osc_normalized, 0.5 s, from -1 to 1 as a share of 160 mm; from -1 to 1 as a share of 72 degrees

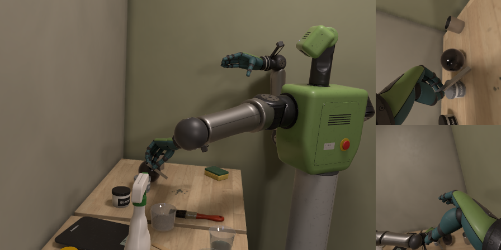R 353 155 492, -40 83 -40, 73 55 42, 96, tips 15 -12 123, 21 106 124, 4 106 125, -13 107 122, -28 104 102. L 342 506 108, 3 59 -81, -99 -10 -11, 6, tips 16 -35 124, 21 -57 125, 4 -55 125, -12 -53 122, -28 -54 110. Camera -978 1068 607, 86 -46 -23, -45 -89 6

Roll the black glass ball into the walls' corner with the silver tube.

[0.000, 0.000, 0.000, 0.000, 0.000, 0.000, -1.00, 0.000, 0.000, 0.000, 0.000, 0.000, 0.000, 0.000, 0.000, 0.000, 0.000, 0.000, 0.000, 0.000, 0.000, 0.000, 0.046, 0.034, -0.043, 0.030, 0.000, 0.063, 1.00, 0.003, -0.007, -0.001, 0.000, 0.000, 0.000, 0.000, 0.000, 0.000, 0.000, 0.000, 0.000, 0.000, 0.000, 0.000]
